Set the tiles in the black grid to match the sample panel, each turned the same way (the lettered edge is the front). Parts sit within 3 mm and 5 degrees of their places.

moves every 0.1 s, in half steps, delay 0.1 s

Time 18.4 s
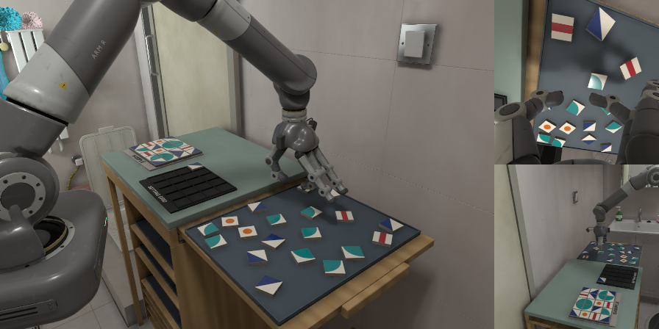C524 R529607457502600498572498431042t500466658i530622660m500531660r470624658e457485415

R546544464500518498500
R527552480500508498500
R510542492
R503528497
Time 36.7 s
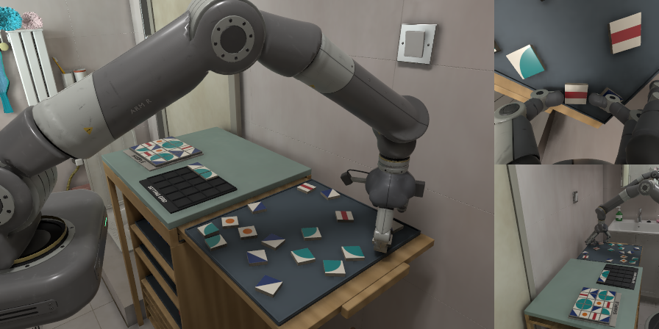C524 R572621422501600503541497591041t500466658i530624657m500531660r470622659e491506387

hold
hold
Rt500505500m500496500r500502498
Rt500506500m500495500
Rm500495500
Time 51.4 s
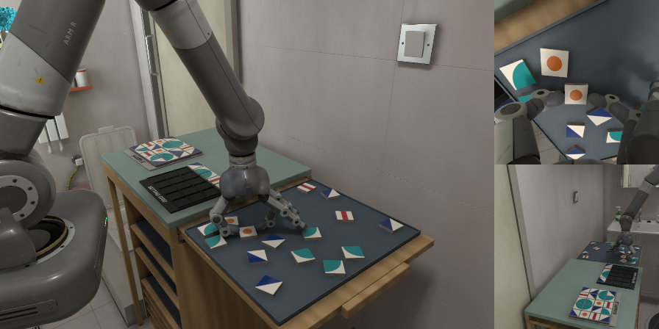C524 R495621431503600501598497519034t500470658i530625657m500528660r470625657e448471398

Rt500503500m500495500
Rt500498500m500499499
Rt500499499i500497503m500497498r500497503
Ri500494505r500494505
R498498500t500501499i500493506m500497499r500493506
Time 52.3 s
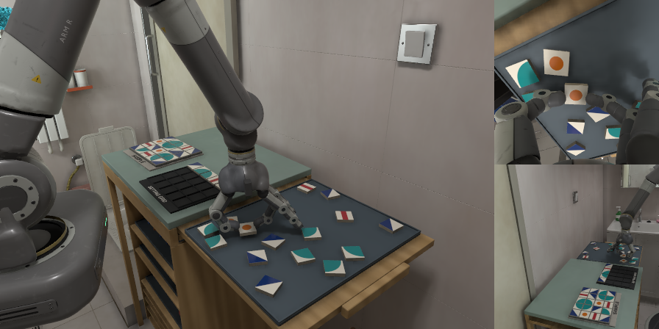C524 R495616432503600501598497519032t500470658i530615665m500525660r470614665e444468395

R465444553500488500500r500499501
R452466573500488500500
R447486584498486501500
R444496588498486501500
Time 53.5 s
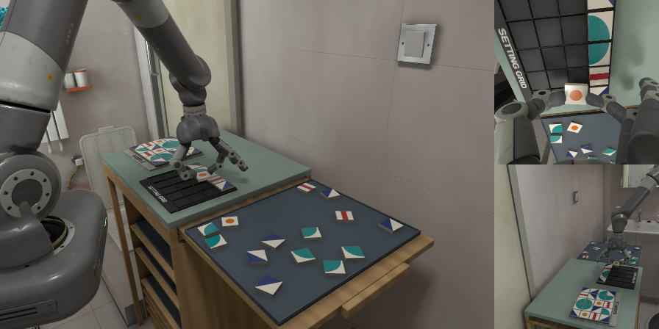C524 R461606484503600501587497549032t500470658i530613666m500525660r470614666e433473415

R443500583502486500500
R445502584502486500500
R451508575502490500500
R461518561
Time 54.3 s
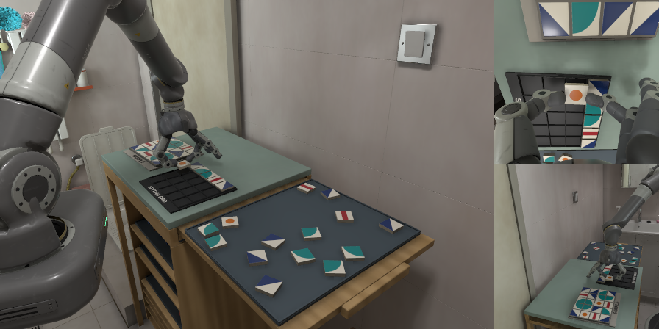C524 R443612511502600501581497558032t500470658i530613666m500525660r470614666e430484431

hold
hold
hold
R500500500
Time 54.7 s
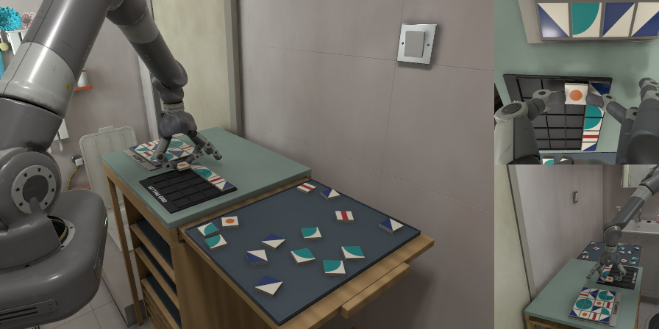C524 R443612511502600502581497558032t500470658i530613666m500525660r470614666e430484431

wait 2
R500506500500498500500
R500510498
R502512499
R500510500
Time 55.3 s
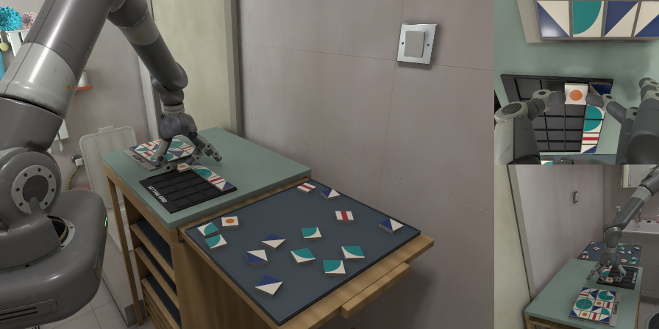C524 R443614511502600502581497559032t500470658i530613666m500525660r470614666e430485432

R500506500
hold
hold
hold
R500502500t500501500m500499500
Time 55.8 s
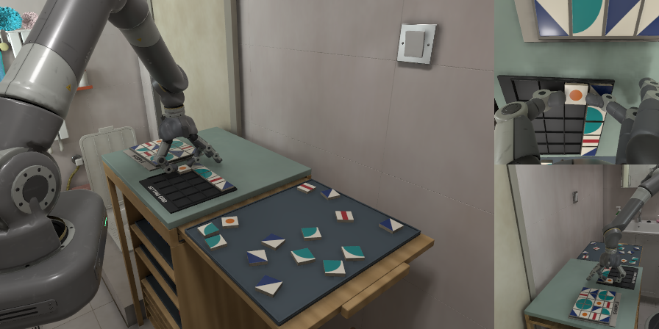C524 R443615511502600502581497559032t500470658i530613666m500525660r470614666e430485432

Rt500499500m500501500
R500496498498500500500t500497500m500502500
R503480495t500496500m500504500
R511464486500498500500t500497500i500505496m500505500r500505496
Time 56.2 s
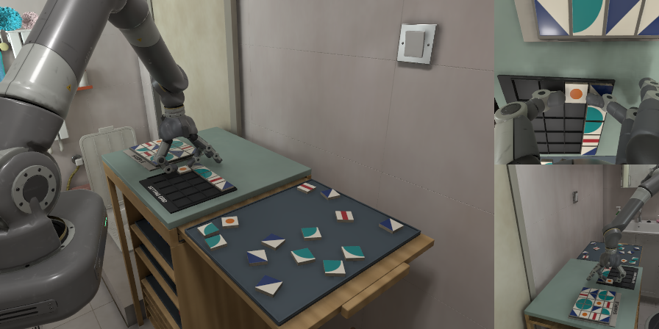C524 R444613511503600501581497559036t500468658i530613666m500527660r470614666e430484431

R530460460500492500500i500508494r500508494
R550464438500486500500i500509493r500509493
R561480426500478500500i500506495r500506495
R562494420500472500500i500504497
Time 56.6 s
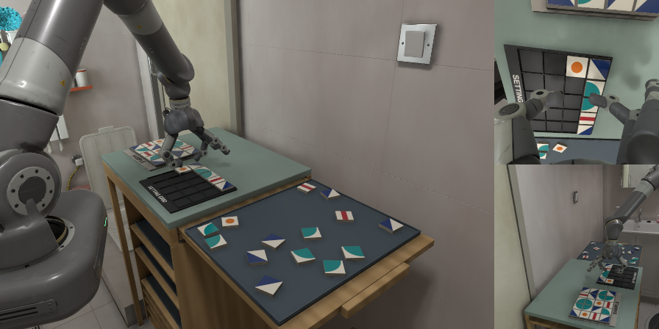C524 R453606498503600502574496567041t500466658i530622659m500531660r470622659e433477420

R564500419500470502500r500502498
R565498417498470501500i500501499
R567500417498470500500
R565500419498470500500
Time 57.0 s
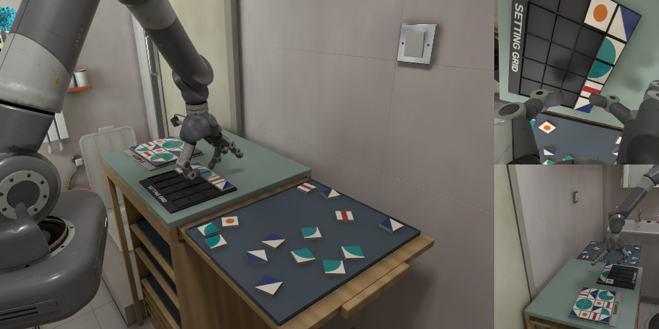C524 R468606480502600503556496583041t500466658i530622659m500531660r470624657e439472409

R565500419498472500500i500504497
R566500419500472500500
R565500419500470500500i500503497
R565500417498470500500
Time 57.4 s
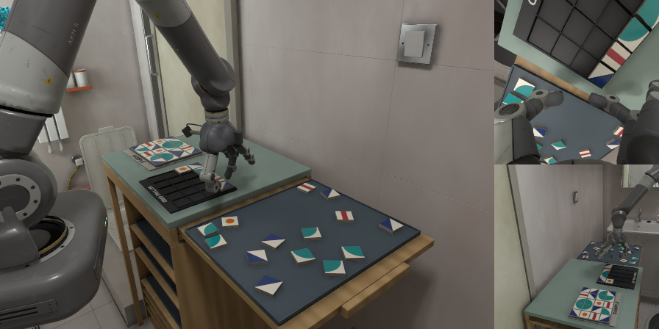C524 R482606462501600504535496594041t500466658i530625657m500531660r470624657e444469398

R565498417498470500500
R565500419498470500500
R566500419498472500500
R565500419498472500500
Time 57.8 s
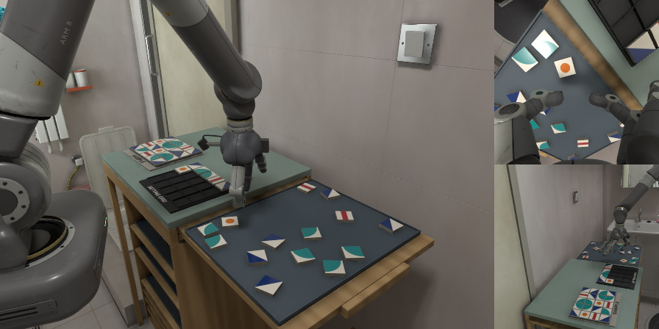C524 R497606443501600503512497599041t500466658i530625657m500531660r470624657e449468388

R565500419500470500500
R565500419500470500500
R566500419498470500500
R566504419498470500500
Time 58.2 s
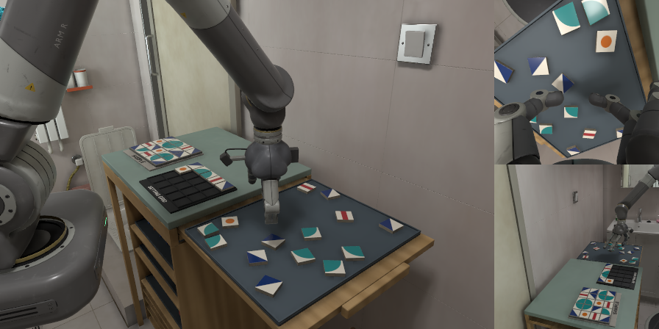C524 R512606425500600503488497599041t500466658i530625657m500531660r470624657e454469380

R562514422500474500500
R556528427500480500500
R541542448498488500500
R525552471
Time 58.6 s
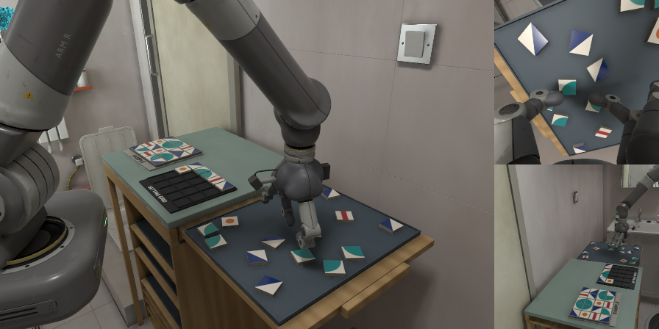C524 R524612410499600503472496596041t500466658i530625657m500531660r470624657e463474373

R509544488499498498500
R503528495500500498500
R500512500
hold
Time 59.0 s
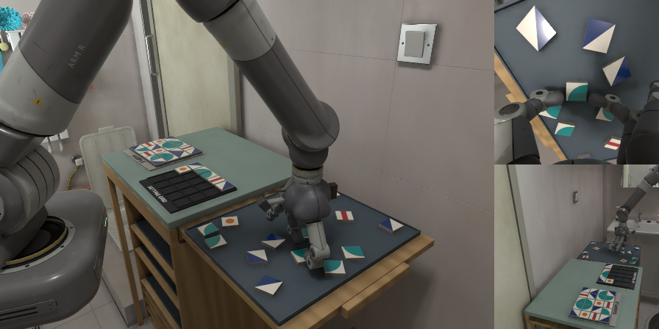C524 R525619408499600503472497596041t500466658i530625657m500531660r470624657e468477373

hold
hold
R500506500
R500510500
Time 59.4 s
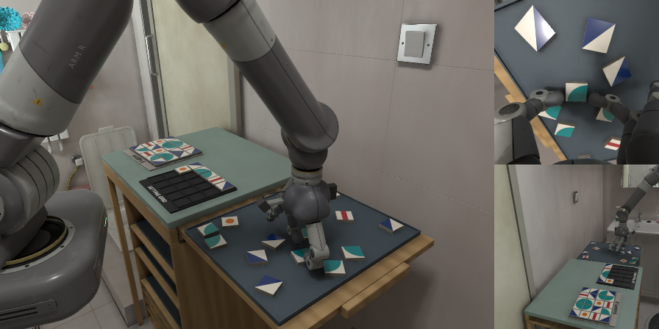C524 R525620408499600503472497596041t500466658i530625657m500531660r470624657e468477373

R500510500
R498508500
R498506500
R500502500
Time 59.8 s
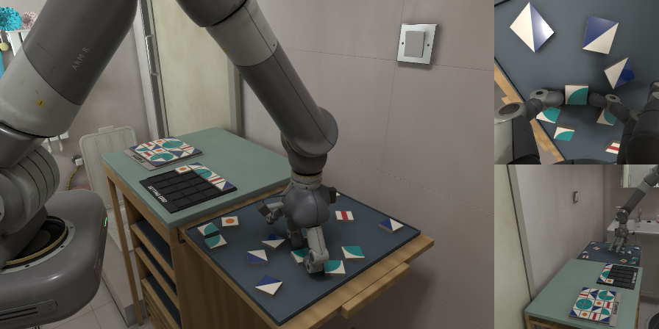C524 R525621408499600503472497596041t500466658i530625657m500531660r470624657e469478374

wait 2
Rt500505500m500496500
Rt500506500m500495500
Rm500495500
Rt500504500m500495500
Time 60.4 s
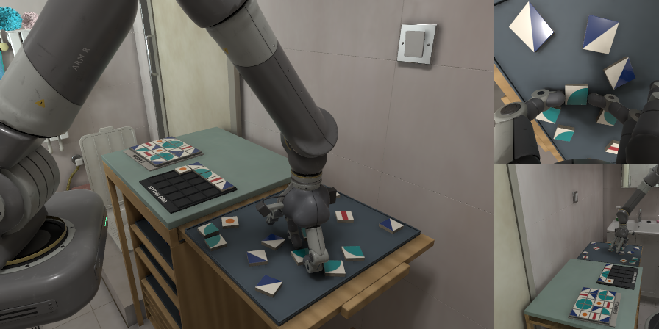C524 R525621408499600503472497596034t500470658i530625657m500527660r470624657e469478374

Rm500495500
Rt500499500i500498502m500497499r500498502
Rt500499499i500494505r500495504
R500498500i500493506r500494505
R500492500t500502499i500493505m500497499r500493505
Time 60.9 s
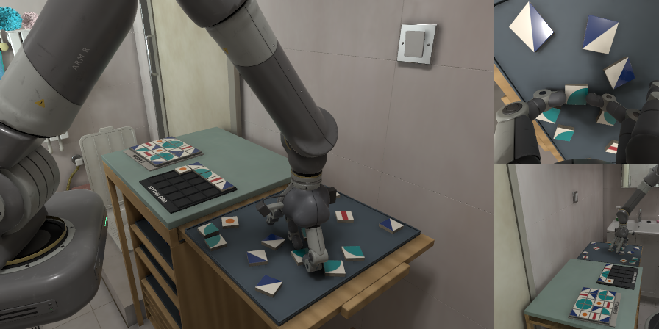C524 R525621408499600503472497596032t500470658i530621660m500525660r470621660e469478374

R498476501i500494505r500495504
R494458507500502500500r500496504
R482442524500510500500i500497502r500497503
R467436544500518500500
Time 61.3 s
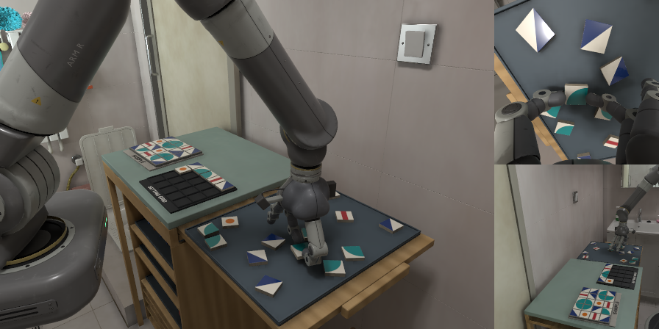C524 R524615409500600503474497597032t500470658i530615665m500525660r470616664e463474374

R450452562500524500500r500501499
R440478572500530502500r500501499
R436494579500534502500
R435498581500532500500r500498501
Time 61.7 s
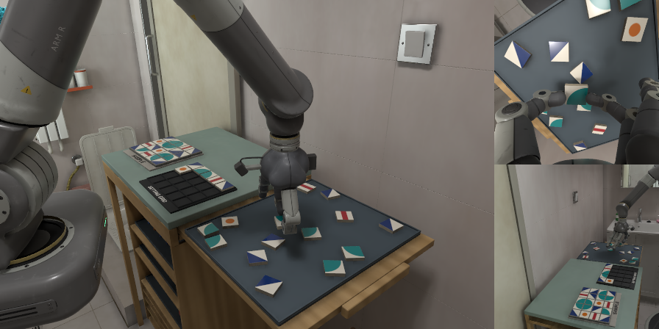C524 R512606424500600503495497600032t500470658i530613666m500525660r470615665e453469381

R433498583500532500500
R434500581500532502500
R435502581500532502500
R435500581502532500500
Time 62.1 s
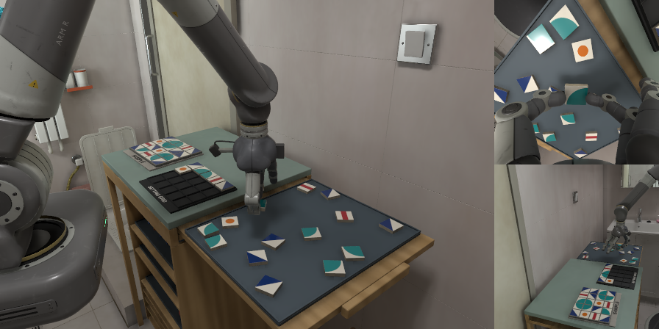C524 R498606442501600502520498598032t500470658i530613666m500525660r470613666e448468390

R434498581502532500500
R434498581500532500500
R435500581500534500500
R435500581502532500500
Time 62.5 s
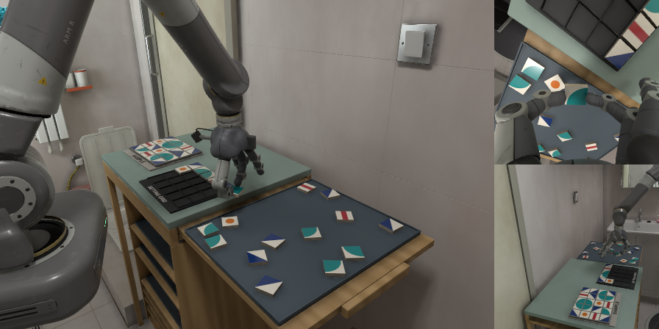C524 R483606461502600502544498590032t500470658i530613666m500525660r470613666e443469400

R434500581502532500500
R434500581502532500500
R435500581502532500500
R435500581502532500500
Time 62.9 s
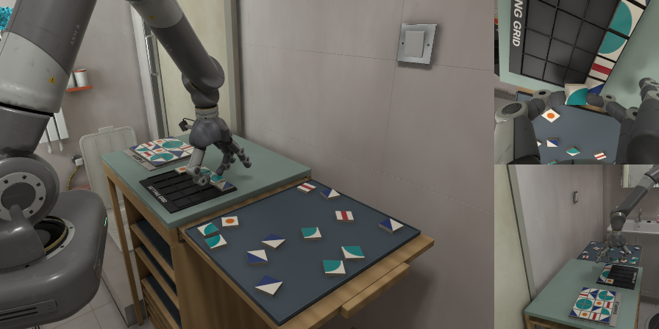C524 R468606479502600502566497575032t500470658i530613666m500525660r470613666e438472410

R436502579500530500500
R437504575500524500500
R447512566502514500500
R459520550502506500500
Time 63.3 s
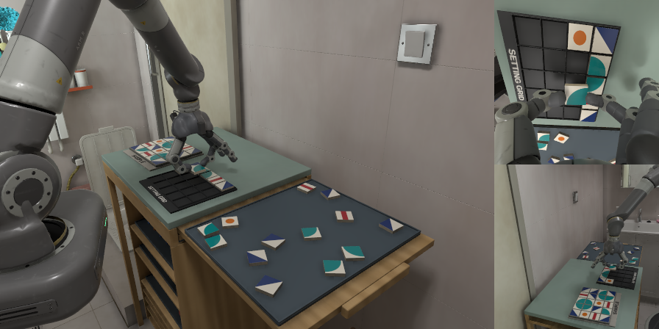C524 R454607496502600501580498560032t500470658i530613666m500525660r470613666e433477421

R477524529
R489522512
R497512503
R500502500
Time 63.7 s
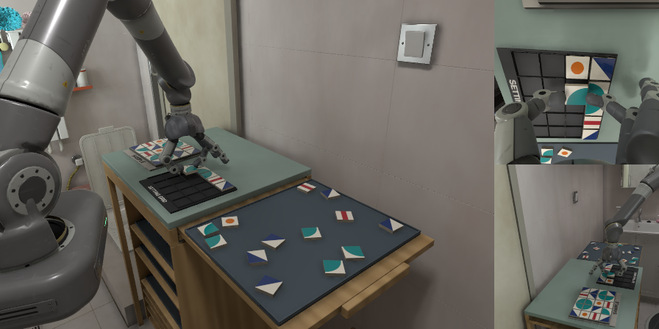C524 R450612502502600501581498559032t500470658i530613666m500525660r470613666e433481426

hold
hold
hold
R500506500
R500510500
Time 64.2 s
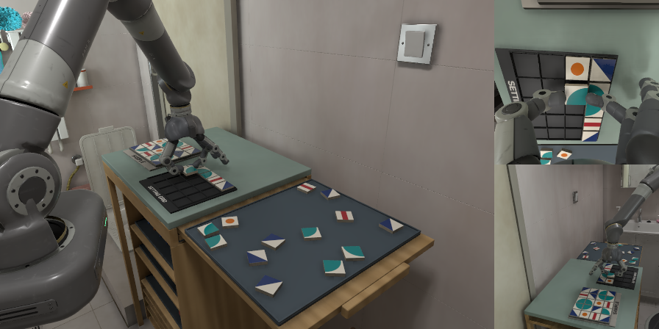C524 R450612502502600502581497559032t500470658i530613666m500525660r470613666e433481426

R500512500
R500510500
hold
R500500500
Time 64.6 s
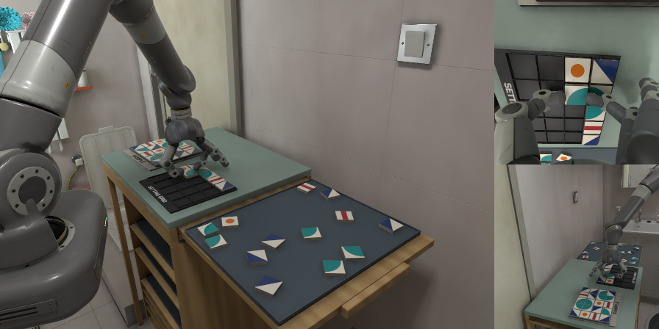C524 R450615502502600501581497559032t500470658i530613666m500525660r470613666e433482427

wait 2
R498500500t500501500m500498500
R498502500t500499500m500499500
Rt500498500m500502500
R502498500t500497500m500503500
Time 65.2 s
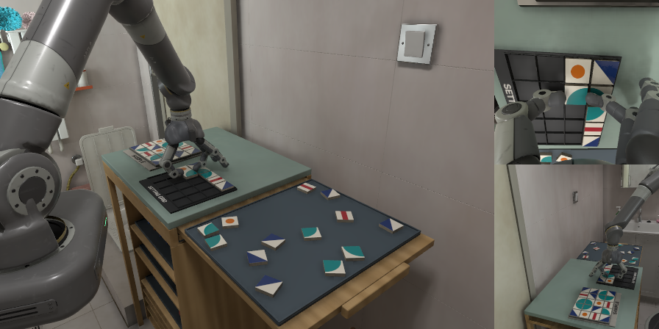C524 R449615502502600502581497559032t500470658i530613666m500525661r470613666e433482427

R505480495t500496500i500503498m500506500r500503498
R516462485t500498500i500507495r500507495
R539458464500504500500i500508494r500509493
R563468443500508500500i500507494r500507494
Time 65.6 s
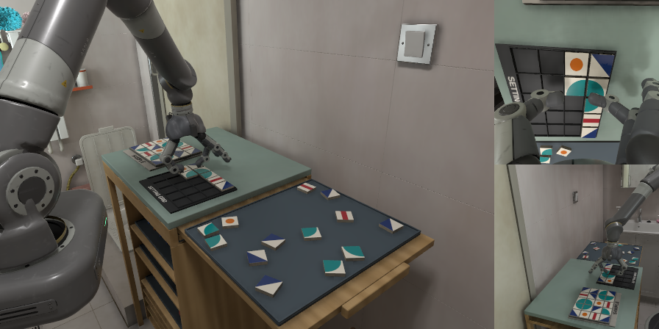C524 R454608498503600502581497558041t500467658i530619662m500531661r470619662e434478422

R576482432500512500500i500505496r500505496
R579494428498514500500
R581500427498516500500i500502499r500502499
R583500427500516500500
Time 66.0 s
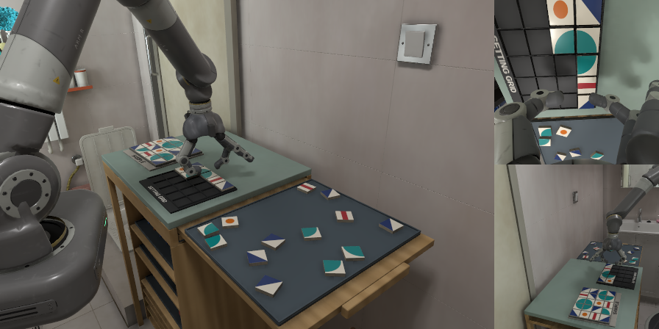C524 R471606483503600501587497549041t500467658i530625657m500531661r470625657e438473413

R581500427500514500500
R581500427500514500500i500501499
R581500427500516500500i500502498r500502498
R581500427498516500500
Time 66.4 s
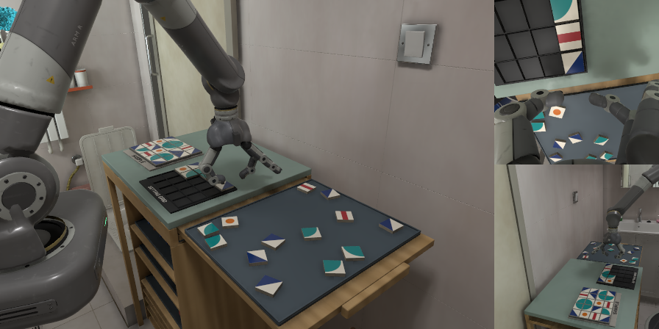C524 R489606466503600502592497539041t500467658i530623659m500531661r470623659e443472405

R581500427498516500500
R581500429500516500500i500503497
R581500427500514500500r500503497
R581500427498514500500
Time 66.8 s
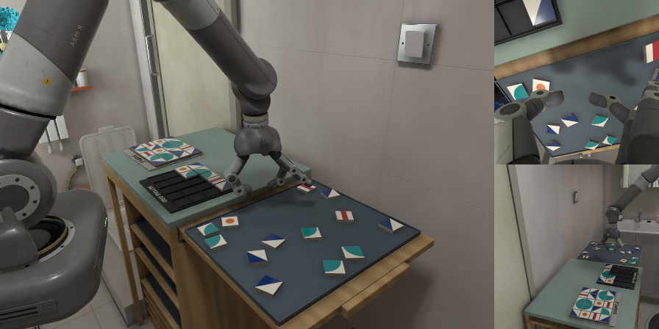C524 R508606450503600501596497528041t500467658i530622659m500531661r470623659e450472400

R581500427498516500500
R581498429500516500500
R581500427500516500500
R581500427500516498500
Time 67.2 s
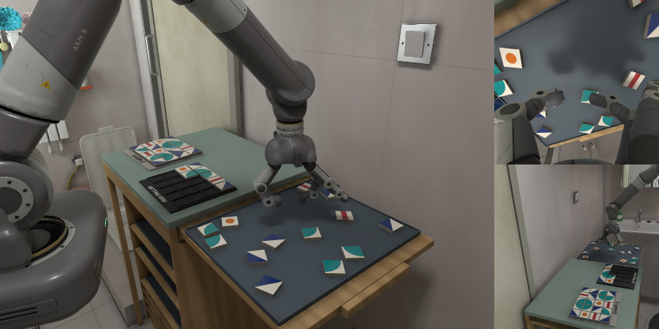C524 R526606434502600500599498516041t500467658i530622659m500531661r470622659e457475395

R581500427500514498500
R581502427500514500500
R578512430500514500500
R573524435499512498500
